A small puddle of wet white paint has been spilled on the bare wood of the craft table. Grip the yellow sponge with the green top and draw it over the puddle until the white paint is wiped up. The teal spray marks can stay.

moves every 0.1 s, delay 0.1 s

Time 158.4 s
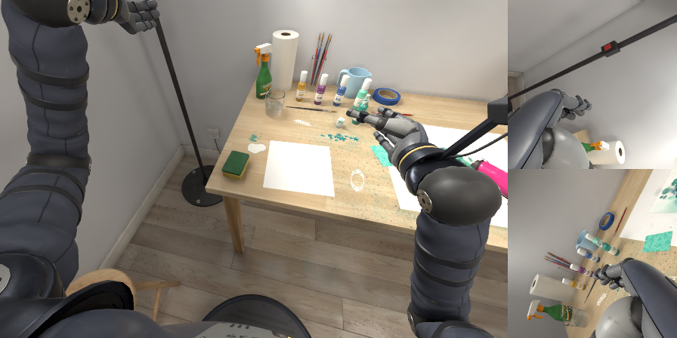C551 R557563336447507585581532548096t515488623i521606624m504606625r487607622l472604602e586622252 L455519371564502577571460442096t515512623i521394624m504394625r487393622l472396602e402577313

hold
Le509506503
Le524514508
L501500500e534517511
Le538516511
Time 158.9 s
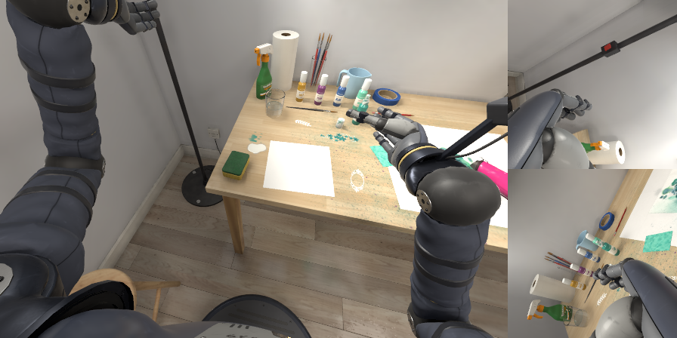C551 R557563336447507585581532548096t515488623i521606624m504606625r487607622l472604602e586622251 L455519371564502577571461442096t515512623i521394624m504394625r487393622l472396602e411582316

Le539515509
Le540512507
Le540510506
Le541508505
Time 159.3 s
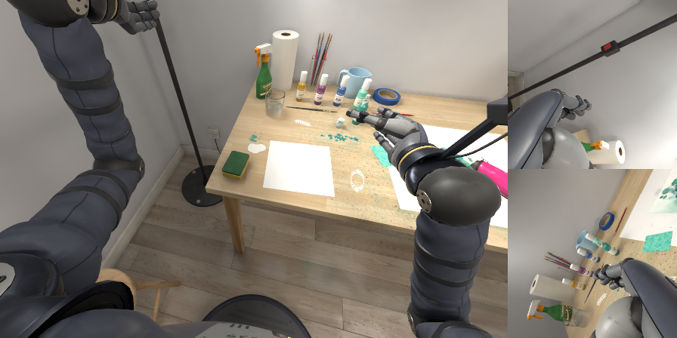C551 R557563336447507585581532548096t515488623i521606624m504606625r487607622l472604602e586622252 L455519371564502577571460442096t515512623i521394624m504394625r487393622l472396602e429587319

L501502499t500496501i500504501m500504500r500504500l500503502e538506502
L504512496498499503500m500505500r500505500e521510498
L508524492497499507500t500496501i500506501m500505500r500505500l500503502
L512534489496499510500t500496500m500501500r500505500l500503502
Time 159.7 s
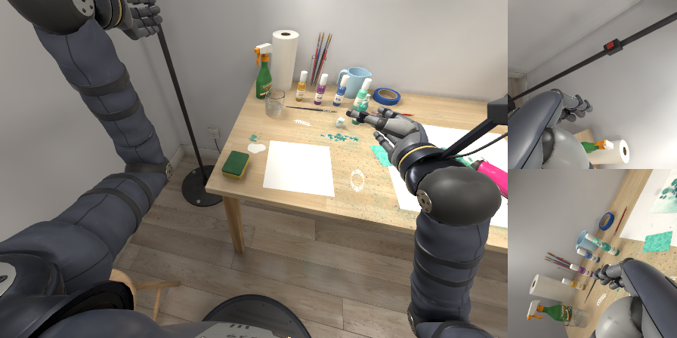C551 R557563336447507585581532548096t515488623i521606624m504606625r487607622l472604602e585622252 L456525370563507577573463443094t515508624i521399625m504398625r488398622l472399604e438592318

L515540487495499512500t500494501m500501500
L516542486494499513500t500498500i500501500m500503500r500502500
L516543486494499513500t500497501i500502500m500502500
L516544486494499513500t500501500i500500499m500502500
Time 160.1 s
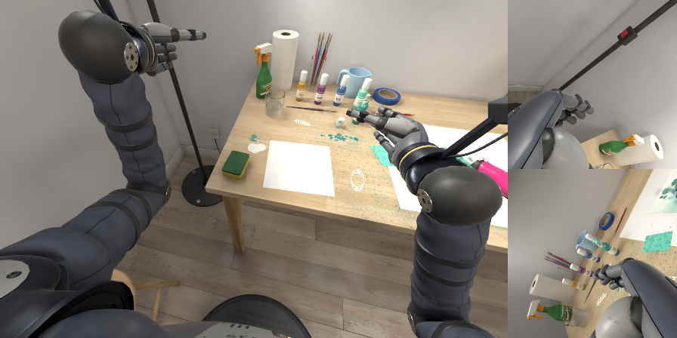C551 R557563336447507585581532548096t515488623i521606624m504606625r487607622l472604602e585622252 L463544364559525577581473447087t515504625i521403626m504401625r488401622l472402606e436603311

L515544486494499513500i500499500e502525478
L515543487494499513500i500499500e507526476
L516543487494499513500e502524476
L515544488494499513500e502524474
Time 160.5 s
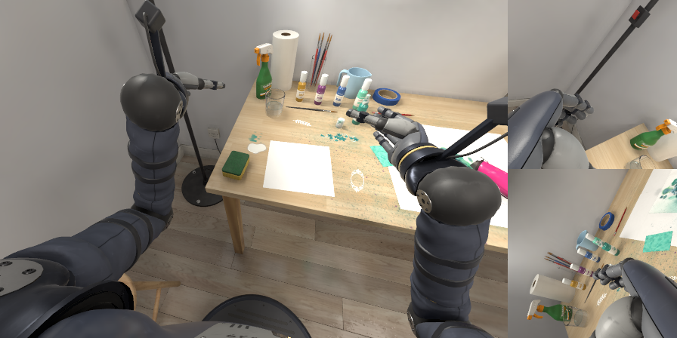C551 R557563336447507585581533548096t515488623i521606624m504606625r487607622l472604602e585622252 L470564357550543575586486451088t515504625i521402625m504402625r488401622l472402606e436614300

L514545488495499512500e509526469
L514545489495499512500e505523469
L514545489494499513500e496516474
L513545490494499513500e493513476
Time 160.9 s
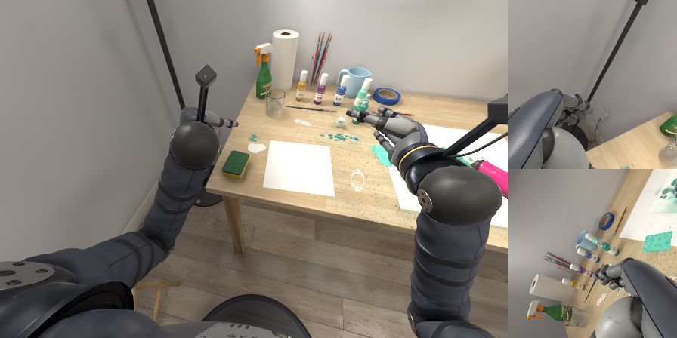C551 R557563336447507585581532548096t515488623i521606624m504606625r487607622l472604602e585622252 L475585352539558572588499453088t515504625i521402626m504402625r488401622l472402606e437624288

L512545490494499512500e502515471
L511541492495499511500e504513473
L509536493495499510500e499508482
L506528495496500508500
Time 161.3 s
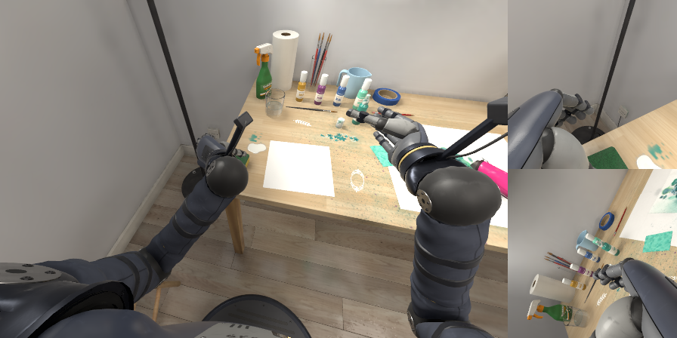C551 R557563336447507585581532548096t515488623i521606624m504606625r487607622l472604602e585622252 L480604348527569567588511454088t515504625i521402626m504402625r488401622l472402606e437629277

L504520497498500505500
L502511498499500503500
hold
L500500500
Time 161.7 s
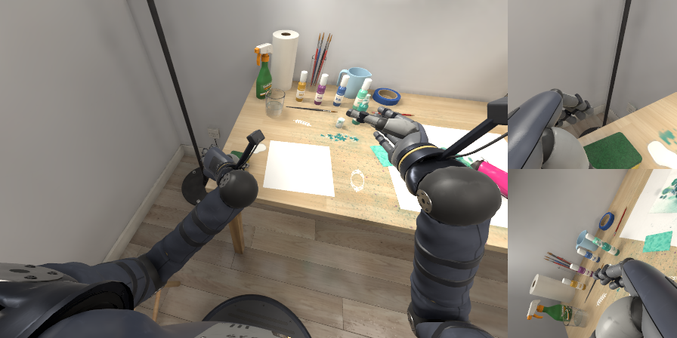C551 R557563336447507585581532548096t515488623i521606624m504606625r487607622l472604602e585622252 L481609347523572566587515454088t515504625i521402626m504402625r488401622l472402606e436630275

hold
L500502502
L502511511
L503521520
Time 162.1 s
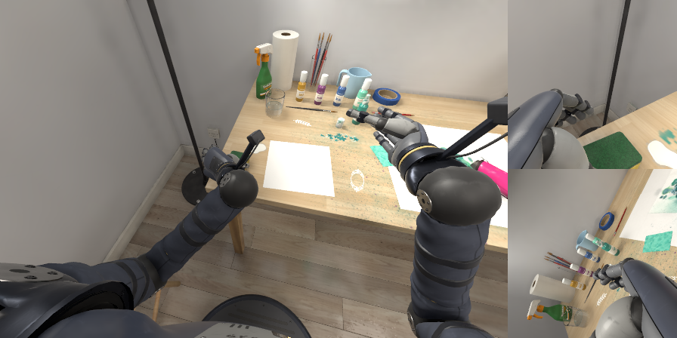C551 R557563336447507585581532548096t515488623i521606624m504606625r487607622l472604602e586622252 L481612349523572566587514454088t515504625i521402626m504402625r488401622l472402606e436630275

L504527523
L504528521t500497500i500503500m500504500r500503500l500501501e496500500
L503523515i500501500m500501500e496499501
L502516509t500493501i500504501m500502500
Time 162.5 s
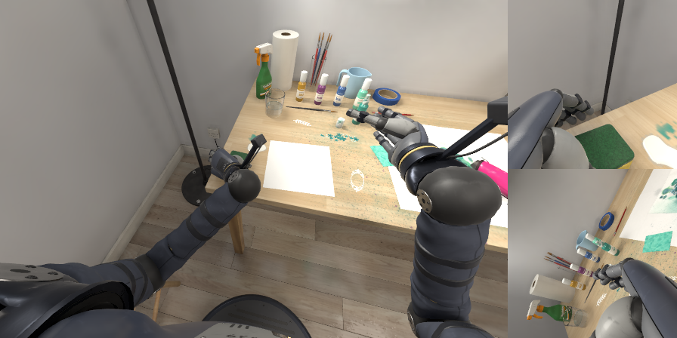C551 R557563336447507585581532548096t515488623i521606624m504606625r487607622l472604602e586622252 L483624359523572566588514454083t515502625i521404626m504404625r488404622l472404606e435630274

L502509504t500501500i500501500
Lt500497500i500502500m500502500
Lt500502499i500499499m500501500
Lt500498500i500499500m500501500r500505500l500504502
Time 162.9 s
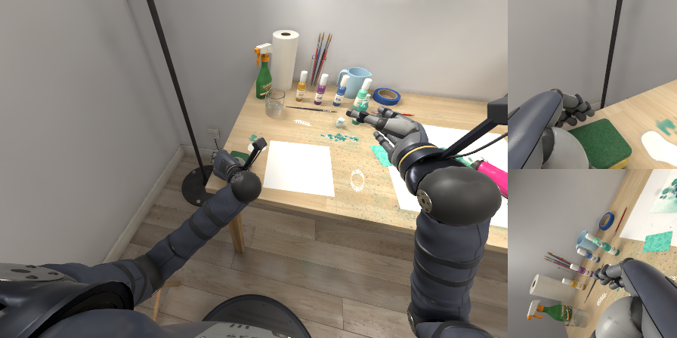C551 R557563336447507585581532548096t515488623i521606624m504606625r487607622l472604602e585622252 L483625359523572566587514454080t515500625i521406625m504405625r488404622l472404606e435630274

Li500502500m500503500r500503500l501500500
Lt500491500i500511500m500512500r500511500l501506502
Lt500491500m500512500r500505500l500510502
Lt500492499i500504500m500505500r500505500l500505502
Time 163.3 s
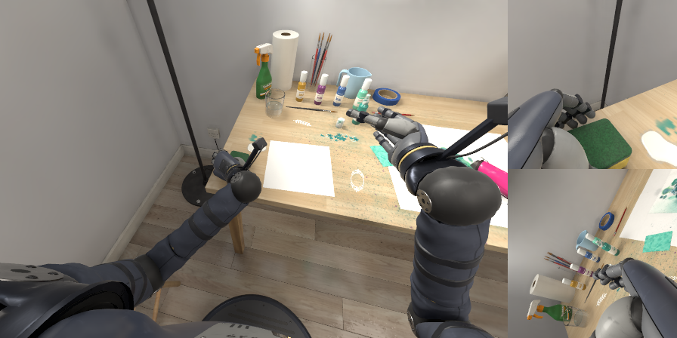C551 R557563336447507585581532548096t515488623i521606624m504606625r487607622l472604602e585622252 L483625359523572566587514454064t515493625i521414626m504415625r488413622l473413610e435630274

Lt500498500i500504500m500503500r500504500l499502500
Lt500497500i500503500
Lt500498500i500502500m500502500r500506500l500505499
Lt500493500i500503500m500502500
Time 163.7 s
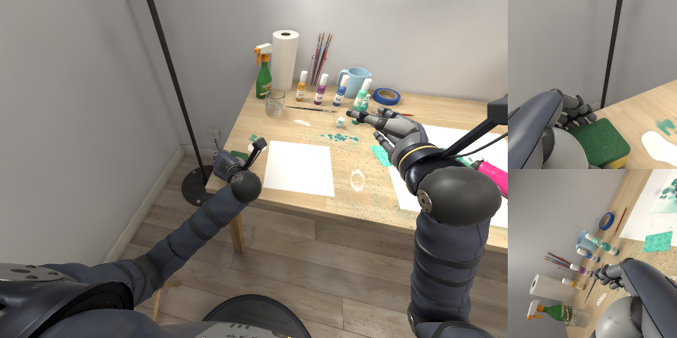C551 R557563336447507585581532548096t515488623i521606624m504606625r487607622l472604602e586622252 L483625359523572566587514454060t515491625i521416626m504417625r488418622l473416610e435630274

Lt500488499i500506499m500504499r500504500
Ll500501500
Lt500490499i500506500m500505500r500504500l500503500
Lt500494499m500505500r500506500l500505500
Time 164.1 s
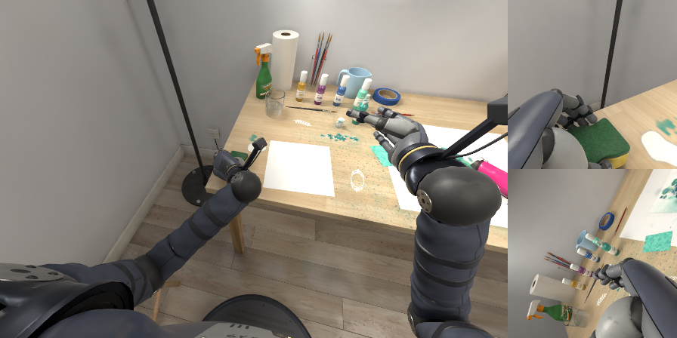C551 R557563336447507585581532548096t515488623i521606624m504606625r487607622l472604602e585622252 L483625359523572566587514454049t516484624i521420625m504420625r488421622l473421609e435630274

Lt500496500
Lt499497500m500504500r500505500l500503500
Lt499498500r500504500l500502500
L502497503t499498500i500501500l500502500
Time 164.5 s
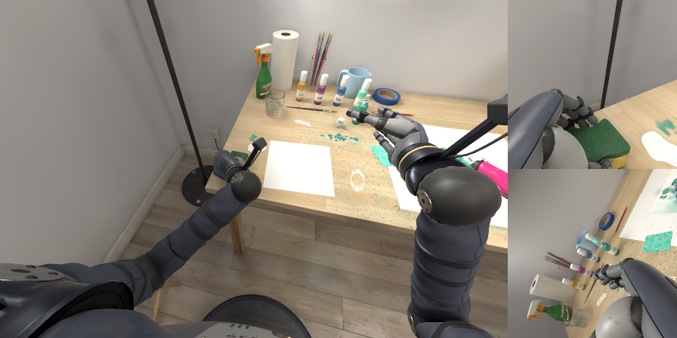C551 R557563336447507585581532548096t515488623i521606624m504606625r487607622l472604602e586622252 L483625359523572566587514454048t516485624i521422625m504422625r487425622l473425609e435630274

L507491509500499500500r500504499
L513487518500497500500
L519488527500496500500t500497500
L522492532500496500500r500502500e530487527
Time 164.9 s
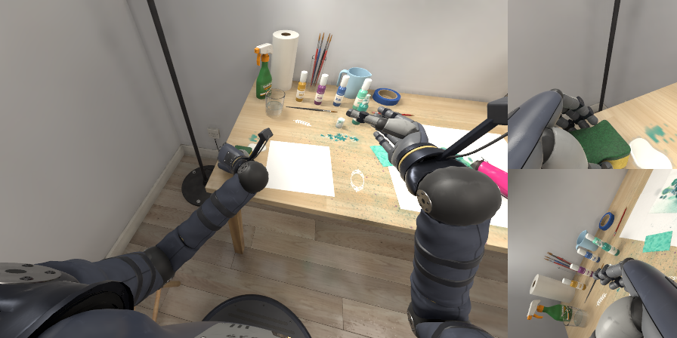C551 R557563336447507585581532548096t515488623i521606624m504606625r487607622l472604602e586622252 L488621367521572566589514457050t515487625i521421626m504423625r487426622l473426609e444627281

L523497534500495500500e530485526
L523500533500495500500e530484523
L523502531500496499500e528483520
L518502524500497499500
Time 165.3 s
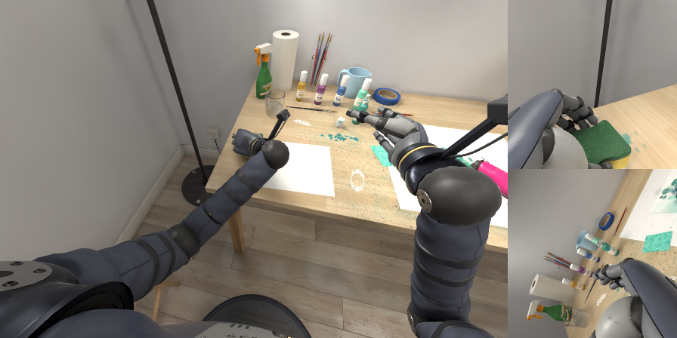C551 R557563336447507585581533548096t515488623i521606624m504606625r487607622l472604602e585622252 L500621383516572568592514464050t516487625i521421626m504423625r487426622l473426609e457620292

L508501512
hold
hold
hold
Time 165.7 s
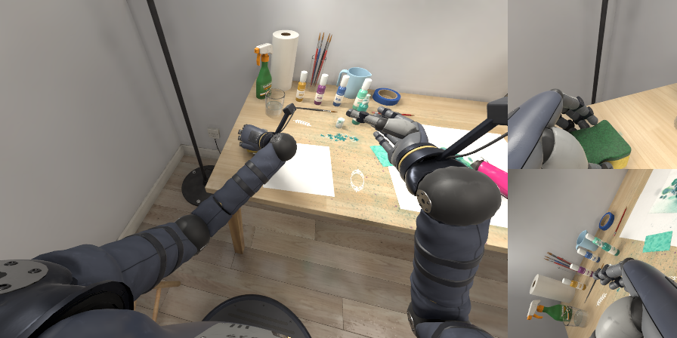C551 R557563336447507585581532548096t515488623i521606624m504606625r487607622l472604602e586622252 L501621385515572568592514464050t516487625i521421626m504423625r487426622l473426609e460618293

L500507500
L500514500
L500514499
L500510499t499497500
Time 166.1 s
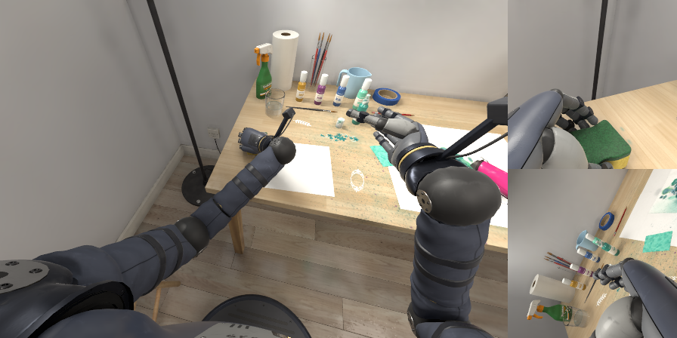C551 R557563336447507585581532548096t515488623i521606624m504606625r487607622l472604602e586622251 L501625385515572568592514464050t516487625i521421626m504423625r487426622l473426609e460619292

L500506497
L499504494
L498503491
L498502487
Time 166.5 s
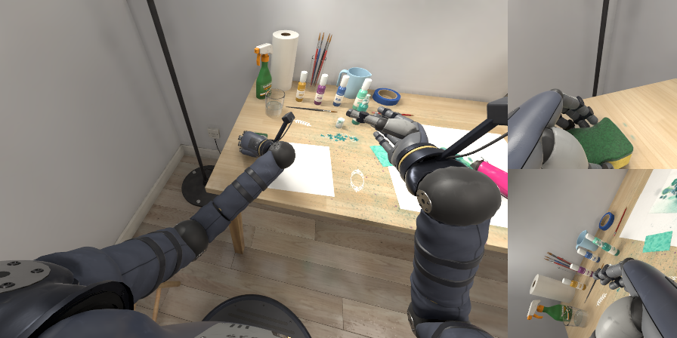C551 R557563336447507585581532548096t515488623i521606624m504606625r487607622l472604602e585622251 L500626383516572568592514464051t516488625i521421626m504423626r487426622l473426609e459621290

L497502483
L497501482
L500493488
L504487498e503496506
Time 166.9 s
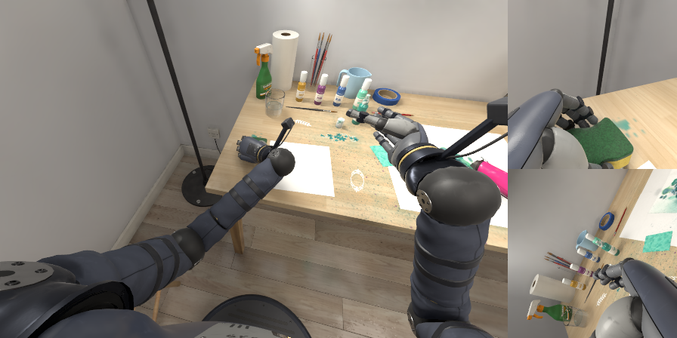C551 R557563336447507585581532548096t515488623i521606624m504606625r487607622l472604602e586622252 L500625376515572568592514464051t516488625i521421626m504423626r487426622l473426609e458623287

L508489513e508490514
L509497523e507486520
L506507520e500488518
L502515511e497495508
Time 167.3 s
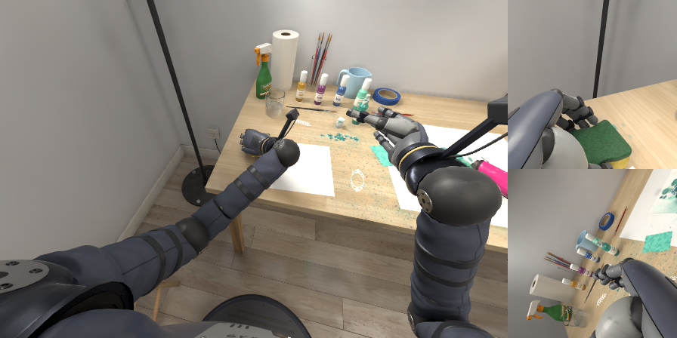C551 R557563336447507585581533548096t515488623i521606624m504606625r487607622l472604602e585622252 L503625384515572568592514465051t515488625i521421626m504423626r487426622l473426609e459618294

L499511500
L498504492
L498503484
L496503478
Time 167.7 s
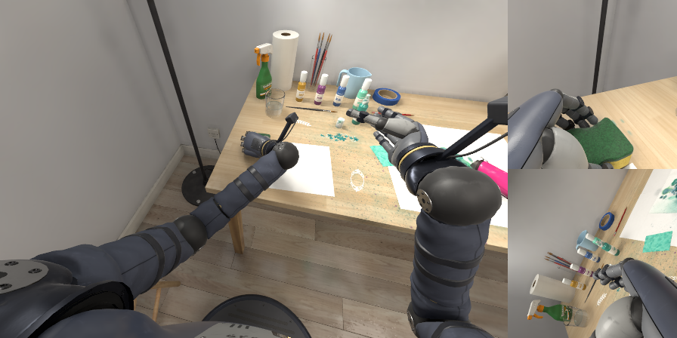C551 R557563336447507585581533548096t515488623i521606624m504606625r487607622l472604602e585622252 L503626381516572568592514464052t516488625i521421626m504423626r487426622l473426609e458620292

L494502476
L492502479
L486502490
L482502502e485502500
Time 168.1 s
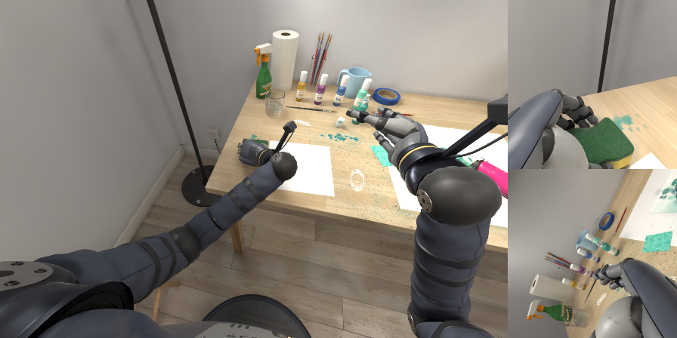C551 R557563336447507585581532548096t515488623i521606624m504606625r487607622l472604602e585622252 L498626374516572568592514464052t516489625i521421626m504423625r487427622l473426609e453623288

L488501514e492496508
L497501523
L503502528
L506501527
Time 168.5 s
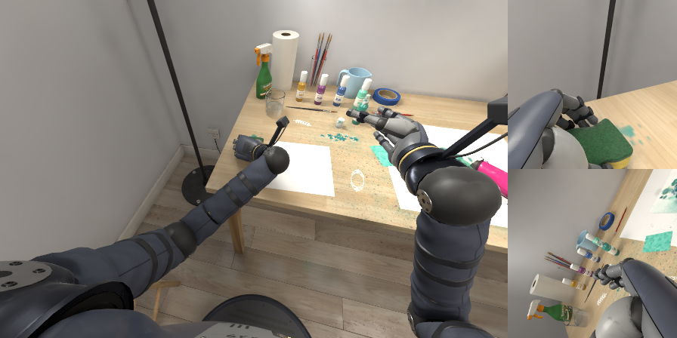C551 R557563336447507585581532548096t515488623i521606624m504606625r487607622l472604602e585622252 L497626384515572568592514465052t516489625i521421626m504423625r487427622l473426609e453621292

L513501516
L518501504
L514501492
L506502485
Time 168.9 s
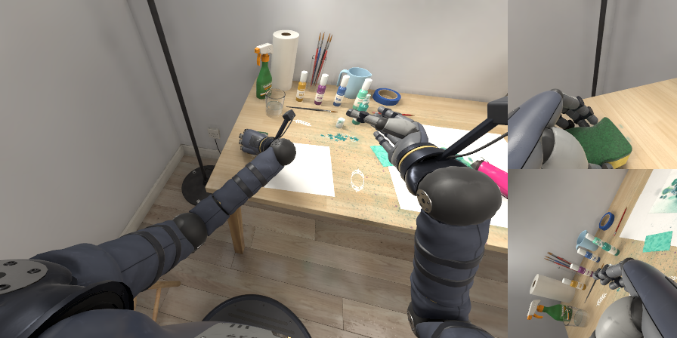C551 R557563336447507585581533548096t515488623i521606624m504606625r487607622l472604602e585622252 L502626384515572568592514465052t516488625i521421626m504423626r487426622l473426609e459618294

L499502483
L494501485e490506494
L487501490
L481502492
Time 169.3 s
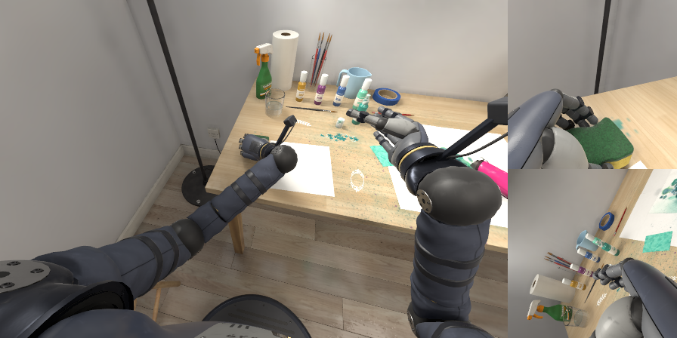C551 R557563336447507585581532548096t515488623i521606624m504606625r487607622l472604602e585622252 L500626379516572568592514464052t516489625i521421626m504423626r487427622l473426609e455621291

L484502484
L490500476
L494493473
L494486475
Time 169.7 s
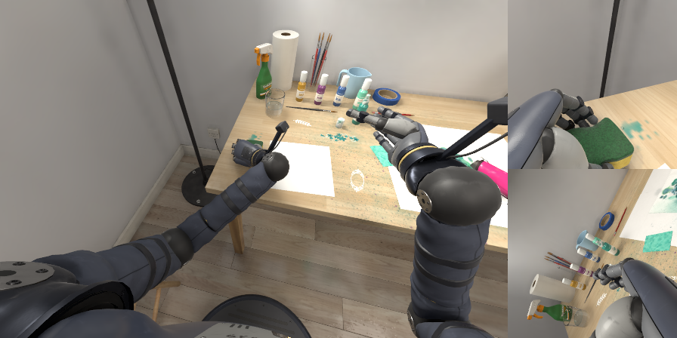C551 R557563336447507585581532548096t515488623i521606624m504606625r487607622l472604602e585622252 L495625371516572568592513464052t516489625i521421626m504423626r487427622l473426609e450625286

L485485478500504501500e479505493
L474490480500508501500
L472496482500508500500e466508481
L477499486500507500500e473507480
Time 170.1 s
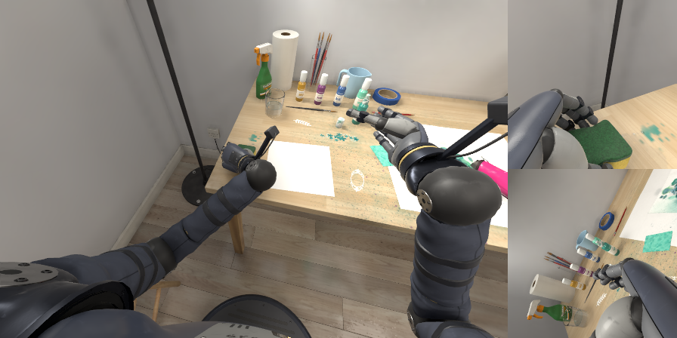C551 R557563336447507585581532548096t515488623i521606624m504606625r487607622l472604602e586622252 L486621361521572566589514456052t515489625i521421626m504423626r487427622l473426609e438627280

L488500492e484503489
hold
L500500500
hold
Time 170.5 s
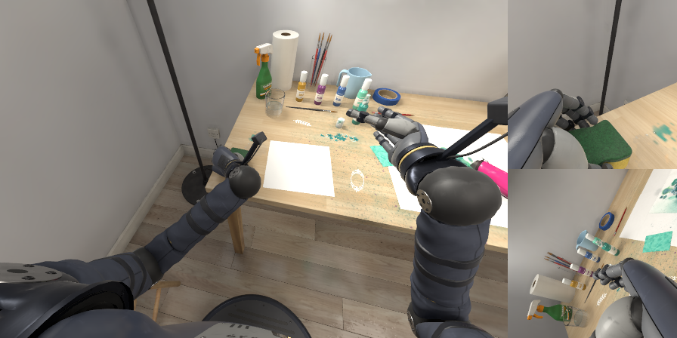C551 R557563336447507585581533548096t515488623i521606624m504606625r487607622l472604602e585622252 L483621359523572565587514453052t515489625i521421626m504423626r487427622l473426609e434628277

L500501500
L500506500
L500510500
L499510500
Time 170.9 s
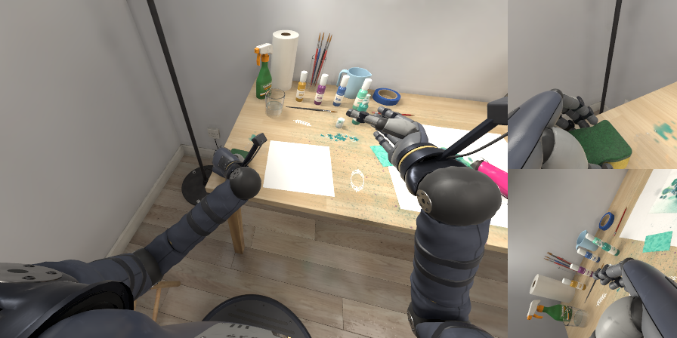C551 R557563336447507585581532548096t515488623i521606624m504606625r487607622l472604602e585622252 L483623360523572565587514453052t515489625i521421626m504423626r487427622l473426609e434629276

L499507500
hold
hold
hold
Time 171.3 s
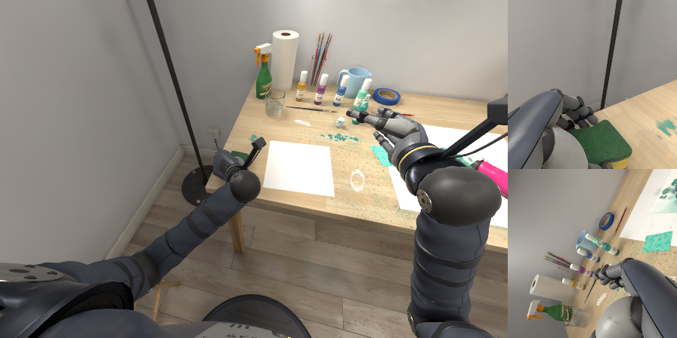C551 R557563336447507585581532548096t515488623i521606624m504606625r487607622l472604602e585622252 L483625360523572565587514453052t515489625i521421626m504423626r487427622l473426609e433629276

Lt500497500i500499500m500499500r500499500l500498500
Lt499504500i500493500m500492500r500490501l500493500
Lt499511500i500486500m500484500r500483501l499480498
Lt500512500i500486500m500484500r501483500l500480497
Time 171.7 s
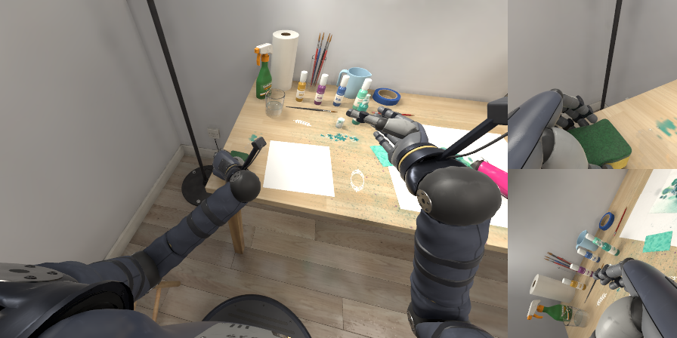C551 R557563336447507585581532548096t515488623i521606624m504606625r487607622l472604602e585622252 L483625360523572565587514453064t515493625i521413626m504415626r487417623l472416609e433629276

Lt500510499r501487499
Lt500504499
L500492498500501500500t500508499i500492499m500492499r500490499l500494497
L499477496499504500500t500508499i500492499m500492499r500491499l500494497
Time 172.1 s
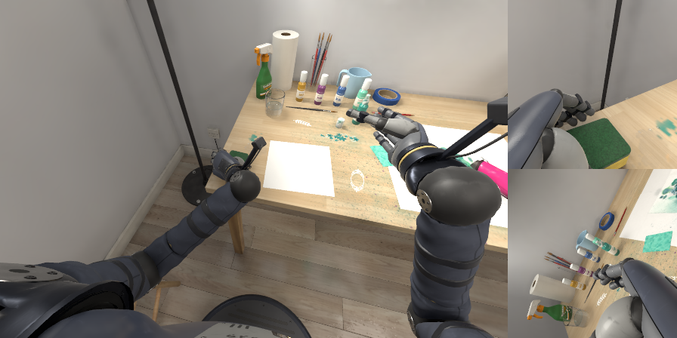C551 R557563336447507585581532548096t515488623i521606624m504606625r487607622l472604602e585622252 L483622359524572565587514452091t515506624i521400625m504400625r488400622l472401605e433629276

L496464492497506501500m500494500e498494515
L495456487496507501500t500502500e506495514
L495455485497507501500e515497510
L495461485497506501500e513495512
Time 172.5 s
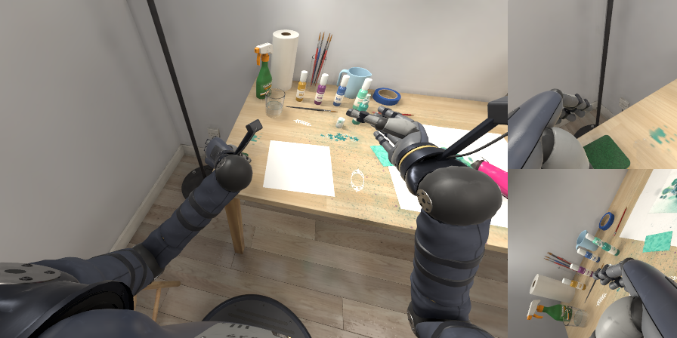C551 R557563336447507585581532548096t515488623i521606624m504606625r487607622l472604602e586622252 L481606354529575559582513444096t515510624i521397625m504397625r488396621l472398603e436627281

L496474489498504501500
L498488496
hold
hold
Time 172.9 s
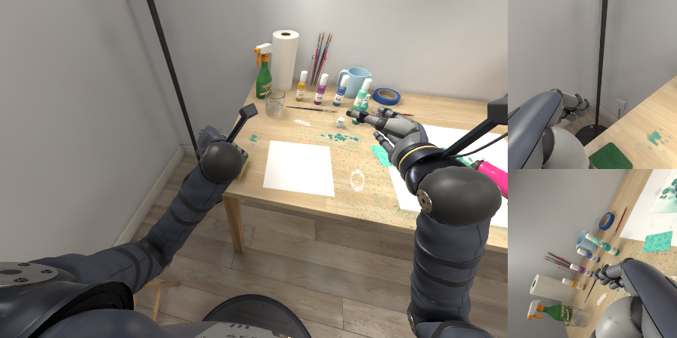C551 R557563336447507585581532548096t515488623i521606624m504606625r487607622l472604602e585622252 L480599351530576557579512441096t515510624i521397625m504397625r488396621l472398603e438626284

hold
hold
hold
hold
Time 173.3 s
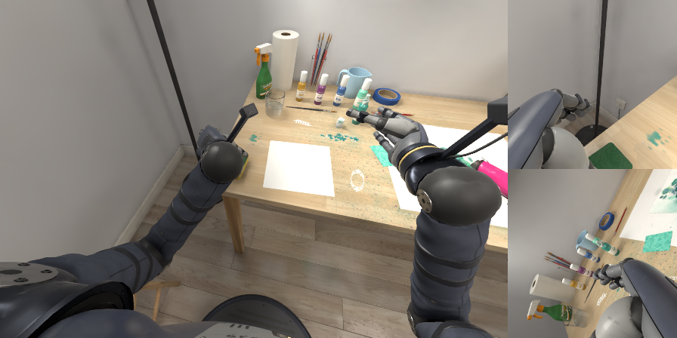C551 R557563336447507585581532548096t515488623i521606624m504606625r487607622l472604602e585622252 L480599351530576557580513441096t515510624i521397625m504397625r488396621l472398603e438626284

hold
hold
hold
hold
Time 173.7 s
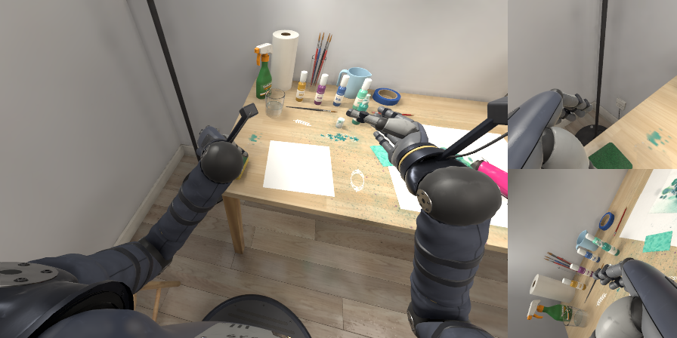C551 R557563336447507585581532548096t515488623i521606624m504606625r487607622l472604602e585622252 L480599351530576557580513441096t515510624i521397625m504397625r488396621l472398603e438626284

hold
hold
hold
hold
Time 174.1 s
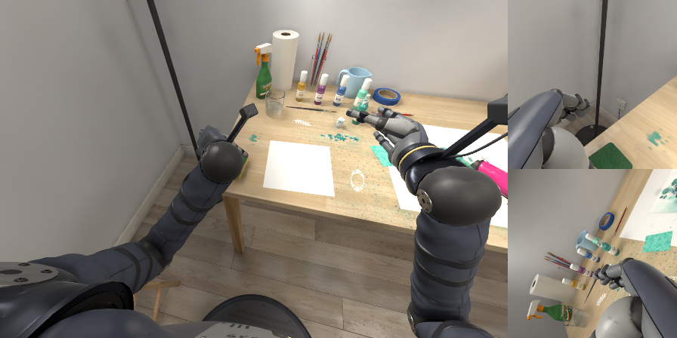C551 R557563336447507585581532548096t515488623i521606624m504606625r487607622l472604602e585622252 L480599351530576557580513441096t515510624i521397625m504397625r488396621l472398603e438626284

hold
hold
hold
hold
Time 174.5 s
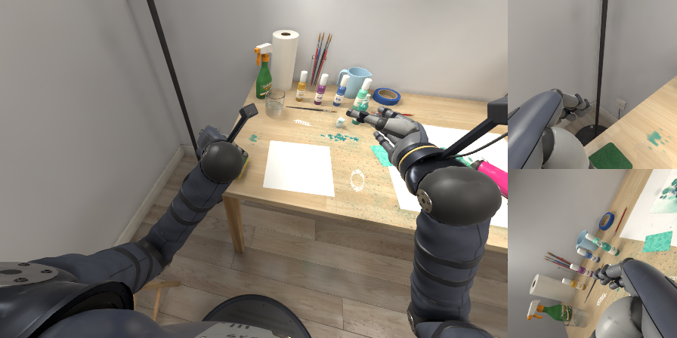C551 R557563336447507585581532548096t515488623i521606624m504606625r487607622l472604602e585622252 L480599351530576557580513441096t515510624i521397625m504397625r488396621l472398603e438626284

done
